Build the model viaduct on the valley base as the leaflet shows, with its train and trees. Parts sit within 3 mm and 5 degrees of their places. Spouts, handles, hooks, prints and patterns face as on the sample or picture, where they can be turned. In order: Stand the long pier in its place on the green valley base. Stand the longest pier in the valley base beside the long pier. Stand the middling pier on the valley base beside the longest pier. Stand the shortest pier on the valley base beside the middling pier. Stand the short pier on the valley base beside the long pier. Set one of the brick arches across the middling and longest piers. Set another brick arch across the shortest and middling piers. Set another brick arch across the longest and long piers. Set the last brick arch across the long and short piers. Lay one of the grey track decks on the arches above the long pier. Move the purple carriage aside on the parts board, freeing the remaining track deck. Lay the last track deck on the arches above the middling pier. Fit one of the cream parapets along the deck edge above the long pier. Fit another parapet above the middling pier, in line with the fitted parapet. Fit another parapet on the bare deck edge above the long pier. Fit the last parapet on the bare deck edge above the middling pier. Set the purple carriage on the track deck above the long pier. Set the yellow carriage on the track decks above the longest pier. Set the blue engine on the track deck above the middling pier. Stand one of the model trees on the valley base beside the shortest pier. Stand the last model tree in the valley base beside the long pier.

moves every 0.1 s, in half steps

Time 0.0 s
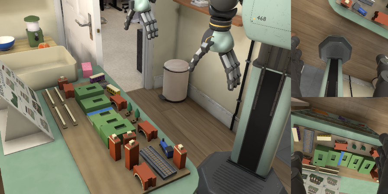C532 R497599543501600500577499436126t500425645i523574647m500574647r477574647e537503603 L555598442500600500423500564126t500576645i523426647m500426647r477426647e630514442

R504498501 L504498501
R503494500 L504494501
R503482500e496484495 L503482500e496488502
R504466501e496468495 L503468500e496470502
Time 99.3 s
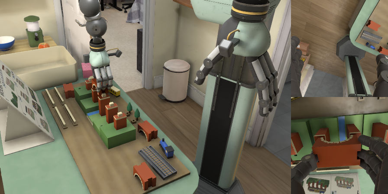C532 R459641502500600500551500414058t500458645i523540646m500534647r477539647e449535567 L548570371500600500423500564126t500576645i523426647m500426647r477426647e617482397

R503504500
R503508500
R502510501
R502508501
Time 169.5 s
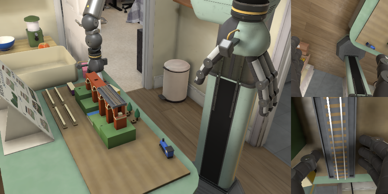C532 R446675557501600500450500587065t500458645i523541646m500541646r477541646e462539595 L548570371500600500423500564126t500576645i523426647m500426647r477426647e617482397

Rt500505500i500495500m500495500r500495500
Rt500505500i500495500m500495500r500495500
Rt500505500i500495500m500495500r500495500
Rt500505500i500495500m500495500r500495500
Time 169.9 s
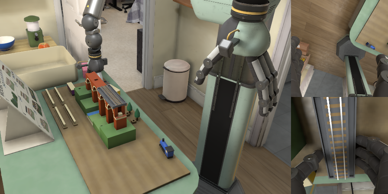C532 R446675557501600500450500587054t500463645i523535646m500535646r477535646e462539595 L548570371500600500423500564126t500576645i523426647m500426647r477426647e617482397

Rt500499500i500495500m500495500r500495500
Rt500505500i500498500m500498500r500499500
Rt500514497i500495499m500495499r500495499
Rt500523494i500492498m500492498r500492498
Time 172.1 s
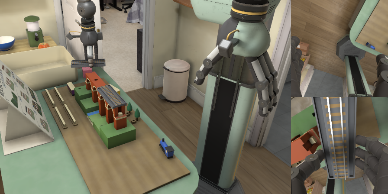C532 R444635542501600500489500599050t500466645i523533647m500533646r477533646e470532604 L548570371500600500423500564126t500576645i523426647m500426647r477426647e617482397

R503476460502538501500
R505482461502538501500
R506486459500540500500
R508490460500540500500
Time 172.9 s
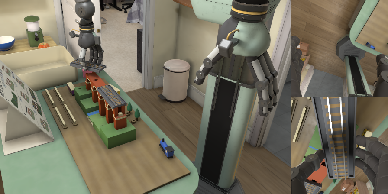C532 R446632525501600501545499589050t500466645i523533647m500533646r477533646e460534593 L548570371500600500423500564126t500576645i523426647m500426647r477426647e617482397

R516498462500538500500
R518498463500538500500
R521500463500540500500
R521500466502538501500
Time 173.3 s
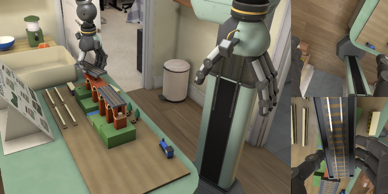C532 R450632517502600501569498572050t500466645i523533647m500533646r477533646e457535586 L548570371500600500423500564126t500576645i523426647m500426647r477426647e617482397

R520498470502534501500e481498465
R519498472500530500500
R517498475500526500500
R517500481500520500500
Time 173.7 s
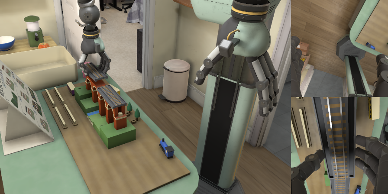C532 R453632511501600501583498556050t500466645i523533647m500533646r477533646e454535580 L548570371500600500423500564126t500576645i523426647m500426647r477426647e617482397

R517500481499514502500
R515502487500508500500
R512504491500504500500
R505502496
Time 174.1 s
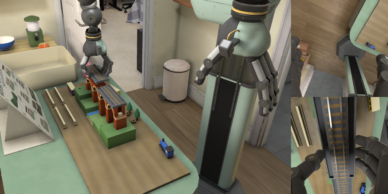C532 R455633509501600501586498551050t500466645i523533647m500533646r477533646e452536577 L548570371500600500423500564126t500576645i523426647m500426647r477426647e617482397

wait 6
R503498502
hold
hold
hold
R503502500
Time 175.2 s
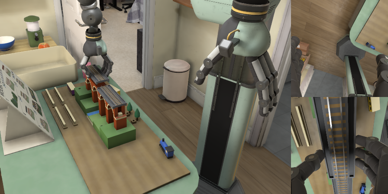C532 R455633509501600501586499551050t500466645i523533647m500533646r477533646e452536577 L548570371500600500423500564126t500576645i523426647m500426647r477426647e617482397

R503506500499500502500
R503508500
R504508501
R503510500
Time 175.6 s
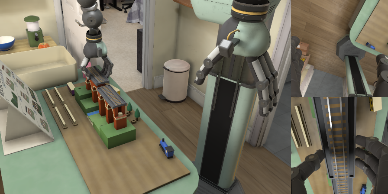C532 R456636509501600500586499551050t500466645i523533647m500533646r477533646e452537577 L548570371500600500423500564126t500576645i523426647m500426647r477426647e617482397

R503512500
R503510500
R503506500
R503504500
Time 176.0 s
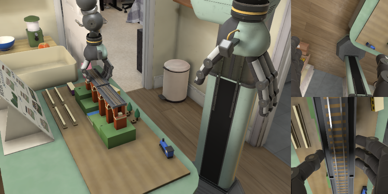C532 R456638509501600500586499551050t500466645i523533647m500533646r477533646e452537576 L548570371500600500423500564126t500576645i523426647m500426647r477426647e617482397

R503504500
R503504500
R503504500
hold
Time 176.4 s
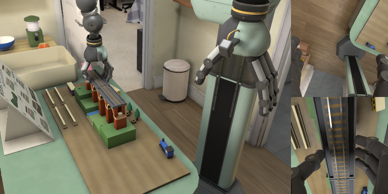C532 R456640508501600500586499551050t500466645i523533647m500533646r477533646e452538575 L548570371500600500423500564126t500576645i523426647m500426647r477426647e617482397

hold
Rt500516496i500491498m500491498r500491498
Rt500506500i500497500m500497500r500497500
Rt500499500i500501500m500501500r500501500
hold
R503500502i500501500m500501500r500501500
Rt500500499i500501500m500501500r500501500
Rt500498500i500503500m500503500r500503500
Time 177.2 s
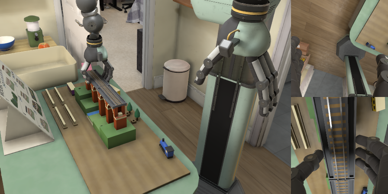C532 R456640508501600500586499551054t500463644i523535647m500535647r477535646e452538576 L548570371500600500423500564126t500576645i523426647m500426647r477426647e617482397

Rt500493500i500506500m500506500r500507500
Rt500492500i500506500m500506500r500506500
Rt500495500
hold
hold
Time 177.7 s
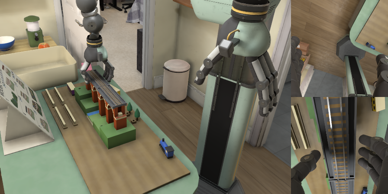C532 R456640509501600500586499551067t500457645i523541647m500541647r477541646e452538576 L548570371500600500423500564126t500576645i523426647m500426647r477426647e617482397

hold
R503492500
R503486500
R502480501
R502478501
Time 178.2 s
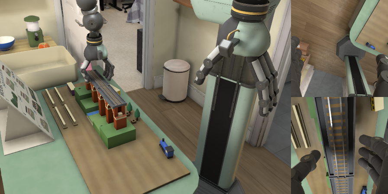C532 R456637508501600500586499551067t500457645i523541647m500541647r477541646e452537576 L548570371500600500423500564126t500576645i523426647m500426647r477426647e617482397

R502480501
R503486500
hold
hold
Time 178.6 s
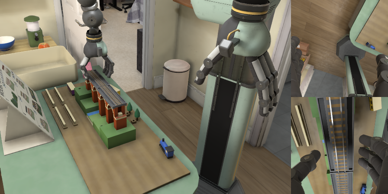C532 R456635508501600500586499551067t500457645i523541647m500541647r477541646e452537577 L548570371500600500423500564126t500576645i523426647m500426647r477426647e617482397

hold
R502490501t500504500i500497500m500496500r500496500
R499482502t500507500i500493500m500493500r500493500
R485480496t500510500i500490500m500490500r500490500
R467482490501500498500t500512500i500488500m500489500r500489500
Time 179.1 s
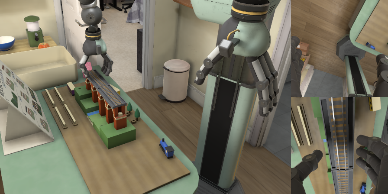C532 R454632508501600500586499551056t500462645i523536647m500536647r477536646e452536577 L548570371500600500423500564126t500576645i523426647m500426647r477426647e617482397

R445488483501500496500t500512500i500488500m500488500r500488500
R431494478502500494500t500512500i500488500m500488500r500488500
R427502477504500495500t500512500i500488500m500488500r500488500e484494452
R431512478502500497500t500502500i500498500m500499500r500499500e483498447
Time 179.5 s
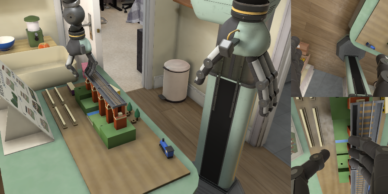C532 R440631504505600502586495551029t500475645i523522647m500522647r477522647e450535570 L548570371500600500423500564126t500576645i523426647m500426647r477426647e617482397

R439534481502500497500t500509498i500495499m500495499r500495499
R448556485502500497500t500502500i500497500m500497500r500498500
R457574490t500501500i500499500m500499500r500499500
R467582490500500500500t500507498i500495499m500496499r500496499
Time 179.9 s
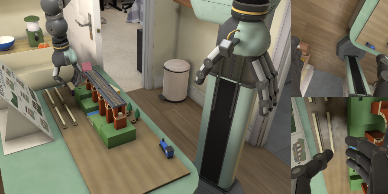C532 R428643500507600504586492551021t500480644i523518647m500518647r477519646e448539559 L548570371500600500423500564126t500576645i523426647m500426647r477426647e617482397

R479580494t500500501i500499500m500499500r500499500
R490570497t500501500i500499500m500499500
R496556499t500508498i500495499m500495499r500496499
R500542500t500501500i500499500m500499500r500500501
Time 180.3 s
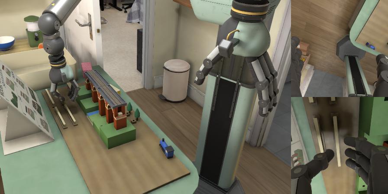C532 R424659499508600504586491551016t500483644i523516646m500516646r477517646e448546552 L548570371500600500423500564126t500576645i523426647m500426647r477426647e617482397

R502528501t500506498i500497499m500497499r500497499
R502516501t500496502i500503501m500502501r500501501
hold
hold
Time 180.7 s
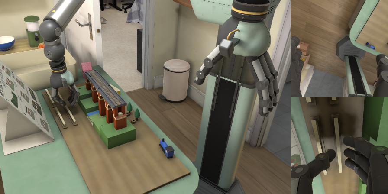C532 R424663499507600504586492551014t500484644i523516646m500516646r477516647e448549550 L548570371500600500423500564126t500576645i523426647m500426647r477426647e617482397

hold
Rt500499500
R503498500
R503502500
R503510500
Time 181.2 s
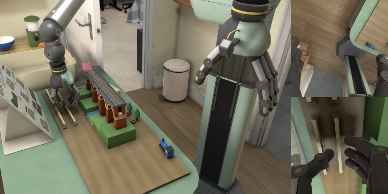C532 R424664499507600504586492551017t500482645i523517647m500516647r477517647e448549550 L548570371500600500423500564126t500576645i523426647m500426647r477426647e617482397

R503522500
R504530501
R503532502
R503530500
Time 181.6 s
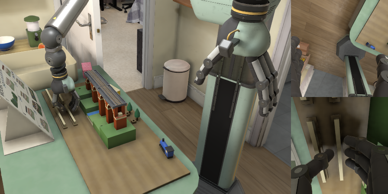C532 R424671499507600504586492551017t500481645i523517647m500516647r477517647e449552548 L548570371500600500423500564126t500576645i523426647m500426647r477426647e617482397

R502522501
R502512501
R503504500
hold
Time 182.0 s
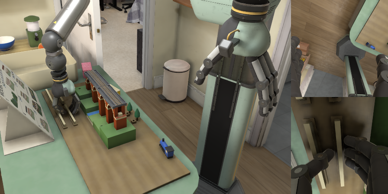C532 R424674499507600504586492551017t500481645i523517647m500516647r477517647e449554546 L548570371500600500423500564126t500576645i523426647m500426647r477426647e617482397

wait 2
Rt500504500i500496500m500496500r500496500
Rt500505500i500495500m500495500r500494500
Rt500505500i500494500m500495500
Rt500505500i500494500m500494500r500494500
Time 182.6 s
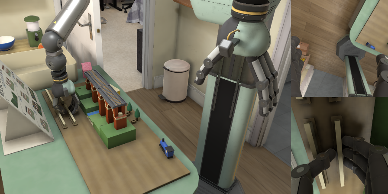C532 R424674499507600504586492551009t500485645i523512647m500512647r477512647e449554546 L548570371500600500423500564126t500576645i523426647m500426647r477426647e617482397

Rt500505500i500494500m500495500r500494500
Rt500505500i500494500m500494500r500494500
Rt500504499i500497499m500497499r500497499
Rt500512494i500494496m500494496r500494496
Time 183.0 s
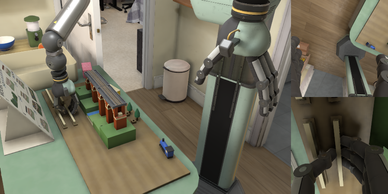C532 R424673499507600504586492551004t500487646i523509648m500509648r477509648e449554546 L548570371500600500423500564126t500576645i523426647m500426647r477426647e617482397

Rt500519490i500490495m500490495r500490495
Rt500521489i500489495m500489495r500489495
Rt500519490i500488495r500489495
hold
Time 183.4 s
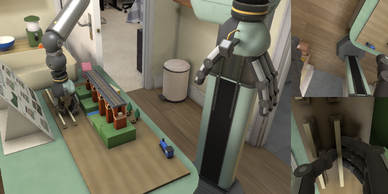C532 R424674499507600504586492551002t500489644i523509647m500509647r477509647e449554546 L548570371500600500423500564126t500576645i523426647m500426647r477426647e617482397

hold
R502490501
R502480501
R504464501
R508450499
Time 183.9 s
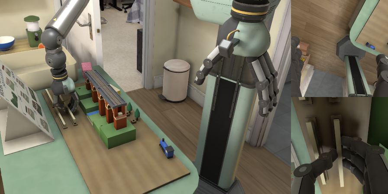C532 R424670499507600504586492551002t500489644i523509647m500509647r477509647e449552548 L548570371500600500423500564126t500576645i523426647m500426647r477426647e617482397

R514432495
R522420491e494460518
R534410486e493456515
R546406482
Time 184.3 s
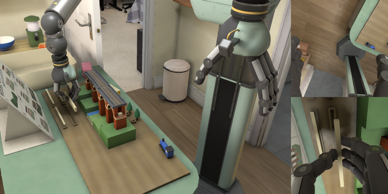C532 R428654497507600503586492551002t500489644i523509647m500509647r477509647e447544554 L548570372500600500423500564126t500576645i523426647m500426647r477426647e617482397

R558410477
R567418471
R577430466502500501500e495466481
R583442460e494454468
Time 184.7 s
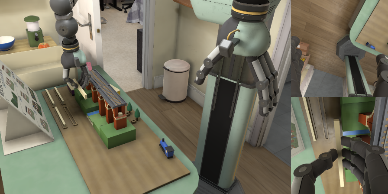C532 R442636491506600504586493551002t500489644i523509647m500509647r477509647e447537555 L548570372500600500423500564126t500576645i523426647m500426647r477426647e617482397

R586458460500500500500e493454460
R582474462e495460454
R576486467500498500500e496470452
R562498475e499490459
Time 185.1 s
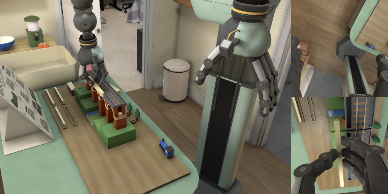C532 R459629482505600504586494551002t500489644i523509647m500509647r477509647e446528547 L548570371500600500423500564126t500576645i523426647m500426647r477426647e617482397

R547510481e498504466
R534514486e499508472
R519512492
R507514500
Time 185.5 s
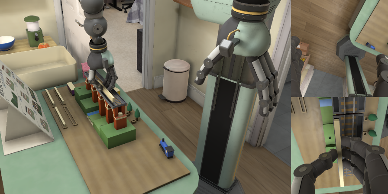C532 R466632479505600504585493552002t500489644i523509647m500509647r477509647e446529541 L548570371500600500423500564126t500576645i523426647m500426647r477426647e617482397

hold
hold
hold
R503502500
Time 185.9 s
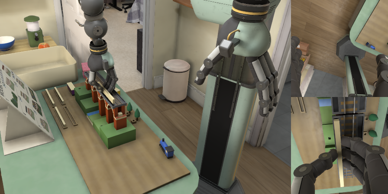C532 R466633479506600504585493552002t500489644i523509647m500509647r477509647e446529541 L548570371500600500423500564126t500576645i523426647m500426647r477426647e617482397

R503504500500502497500
R502504501
R502504501501500498500
R502506501
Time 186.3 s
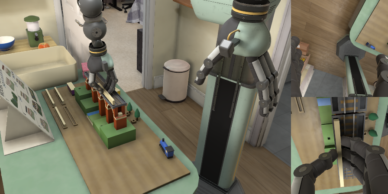C532 R466635479507600504586492551002t500489644i523509647m500509647r477509647e446530541 L548570371500600500423500564126t500576645i523426647m500426647r477426647e617482397

R502506501
hold
R502500504
hold
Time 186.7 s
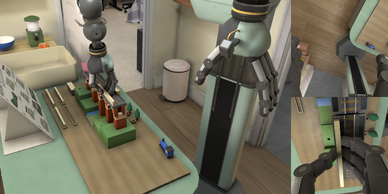C532 R466636479507600504586492551002t500489644i523509647m500509647r477509647e446531540 L548570371500600500423500564126t500576645i523426647m500426647r477426647e617482397

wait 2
Rt500509496i500494498m500494498r500494498
Rt500499500i500499500m500499500r500499500
Ri500501500m500501500r500501500
hold
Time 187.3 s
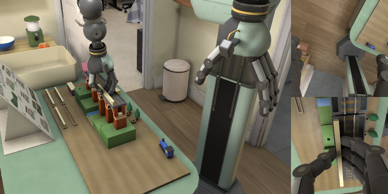C532 R466636479507600504586492551005t500487645i523510647m500510647r477510647e446531540 L548570371500600500423500564126t500576645i523426647m500426647r477426647e617482397

Rt500500499i500501500m500501500r500501500
Ri500501500m500501500r500501500
Rt500495499i500505499m500505499r500505499
Rt500493500i500506499m500506499r500506499
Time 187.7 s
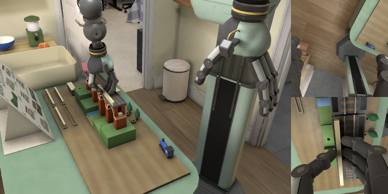C532 R466636479507600504586492551010t500485644i523513647m500513646r477513647e446531540 L548570371500600500423500564126t500576645i523426647m500426647r477426647e617482397

Rm500505500
Rt500498501
R502494501
R502484501
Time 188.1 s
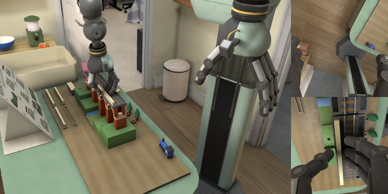C532 R466635479507600504586492551017t500481645i523517646m500517647r477517646e446531540 L548570371500600500423500564126t500576645i523426647m500426647r477426647e617482397

R496472502
R488464506
R467466513
R441476521
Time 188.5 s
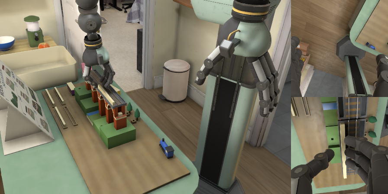C532 R461628481507600504586492551017t500482645i523517646m500517647r477517646e446528544 L548570371500600500423500564126t500576645i523426647m500426647r477426647e617482397

R421494525
R408510528
R403524529e499504512
R405534528e500504497
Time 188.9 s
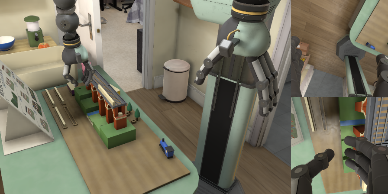C532 R440632486508600504586491551017t500482645i523517646m500517647r477517646e446528549 L548570371500600500423500564126t500576645i523426647m500426647r477426647e617482397

R409544526e499516489
R415556526e497524478
R427568522499502502500e496534469
R434580520
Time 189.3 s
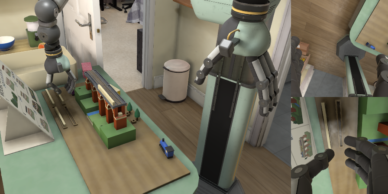C532 R422645491508600504586491550017t500482645i523517646m500517647r477517646e446532546 L548570371500600500423500564126t500576645i523426647m500426647r477426647e617482397

R451582515
R466576512
R480570507
R490556503
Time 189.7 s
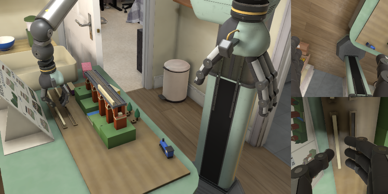C532 R415662493508600504586491550017t500482645i523517646m500517647r477517646e447543538 L548570371500600500423500564126t500576645i523426647m500426647r477426647e617482397

R499540502
R502524501
R502510501
hold
